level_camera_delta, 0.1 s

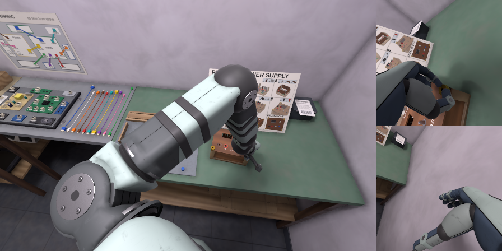R 520 214 -184, 0 100 0, 69 0 73, 81, tips 13 -10 103, 18 89 104, 3 90 105, -11 90 102. L 258 678 369, -1 100 0, -75 0 -66, 5, tips 20 -26 91, 15 -50 92, 5 -38 53, -8 -36 47. Base. Head 43 52. Camera 763, 0 79 62, 100 0 0

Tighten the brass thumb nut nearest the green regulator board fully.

R500500500 L500502500500517500495t495480486i505521485m500500500r500500500 B500500500
